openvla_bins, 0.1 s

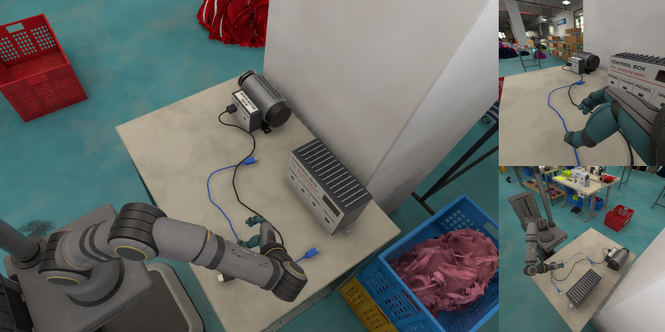R -11 172 883, -67 13 73, 41 -76 51, 44, tips 13 11 104, 17 67 105, 4 68 105. Base. Camera 925, 3 -54 -84

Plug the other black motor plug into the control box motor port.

127 138 126 128 122 104 139 128 128 128 128 128 128 128 128 128 128 128 128
